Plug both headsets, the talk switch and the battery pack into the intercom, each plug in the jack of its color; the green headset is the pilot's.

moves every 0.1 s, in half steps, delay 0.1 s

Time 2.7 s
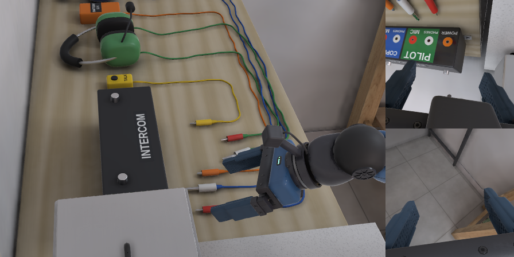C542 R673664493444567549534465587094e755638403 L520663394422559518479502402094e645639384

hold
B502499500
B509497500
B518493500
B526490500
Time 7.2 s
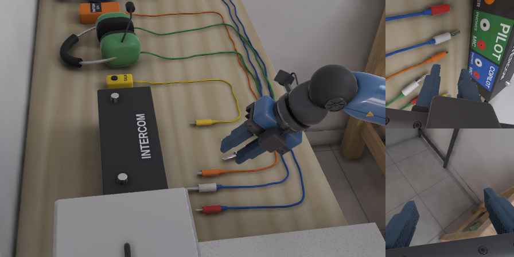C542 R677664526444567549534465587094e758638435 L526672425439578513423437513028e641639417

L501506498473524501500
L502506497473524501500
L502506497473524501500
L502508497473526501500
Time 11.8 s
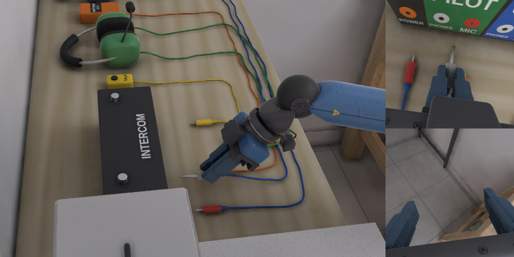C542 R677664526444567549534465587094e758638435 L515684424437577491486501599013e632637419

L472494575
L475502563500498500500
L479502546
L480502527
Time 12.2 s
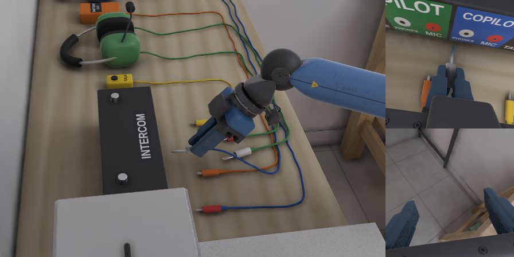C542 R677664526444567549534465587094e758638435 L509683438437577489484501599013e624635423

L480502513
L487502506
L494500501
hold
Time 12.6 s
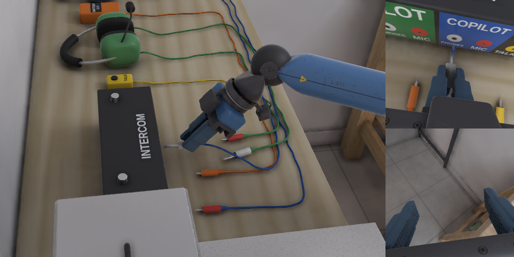C542 R677664526444567549534465587094e758638435 L505684441437577489484501599013e619634425

hold
hold
L494498498500498500500
L488496497502498501500
L485496497
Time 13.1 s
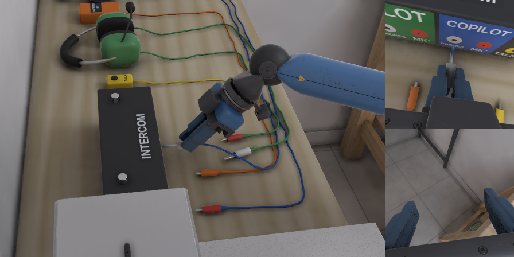C542 R677664526444567549534465587094e758638435 L504683441437577489483501599013e618634425

L483498496
L481500497
L479500496
L479498496
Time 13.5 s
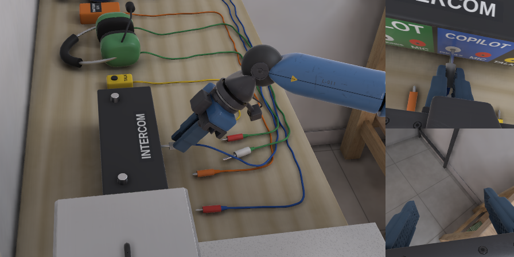C542 R677664526444567549534465587094e758638435 L500683440437577489483500599013e615632426

L479498496500500500500
L473498497
L472498496
L467498495
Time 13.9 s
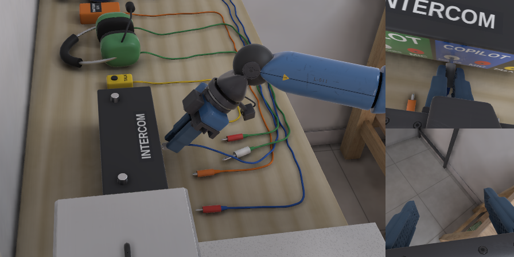C542 R678664526444566549534465587094e759638435 L498683440438578489483500599013e611631426

L460498495
L464498496
hold
hold
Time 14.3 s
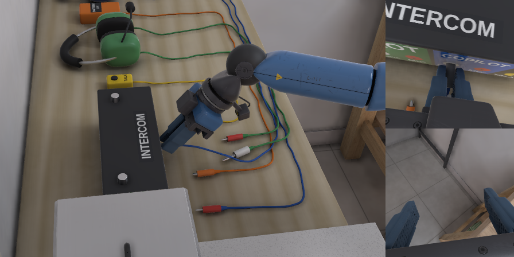C542 R678664526444566549534465587094e759638435 L495683439439578489483501599013e608629427

hold
L491496499
L503496499
L504496501
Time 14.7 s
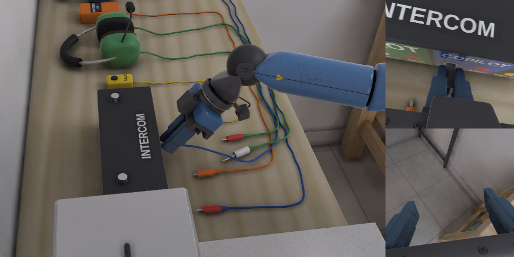C542 R677664526444567549534465587094e758638435 L495683439438578489483500599013e608629426

hold
hold
L503496499
L503496499499498502515
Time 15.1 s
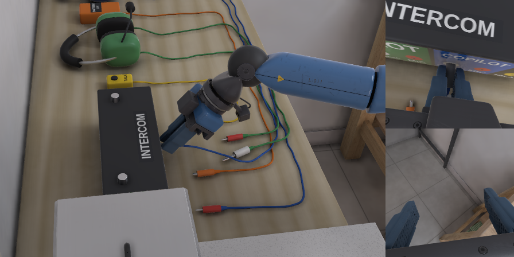C542 R677664526444567549534465587094e758638435 L495683439437577489483500599013e609630426

hold
hold
hold
hold
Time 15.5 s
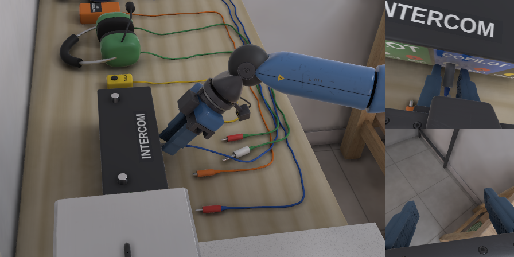C542 R677664526444567549534465587094e758638435 L496683439437577489482500598028e610630426

hold
L503498499
L514486500
L530470498
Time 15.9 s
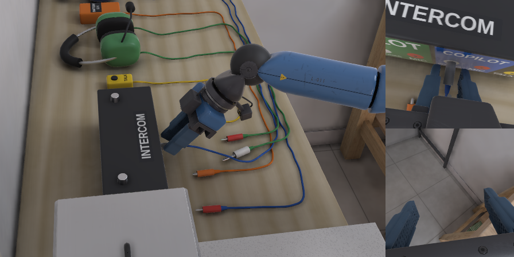C542 R677664526444567549534465587094e759638435 L497682439437577488482500598028e610630426

L548470479
L561480454500502500500
L566492436
L565500428
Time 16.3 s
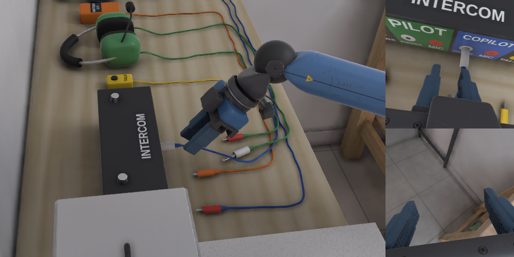C542 R677664526444567549534465587094e758638435 L508677433437577489483500599028e621634423

L561506425500500500500
L560508427
L556506434
L550504442500502500500
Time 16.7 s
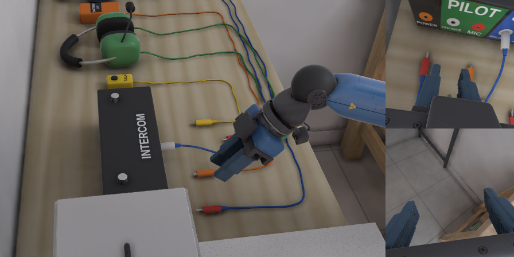C542 R677664526444567549534465587094e758638435 L522678417437577490484500599028e637638418

L535502458
L522502474
L511502488
hold
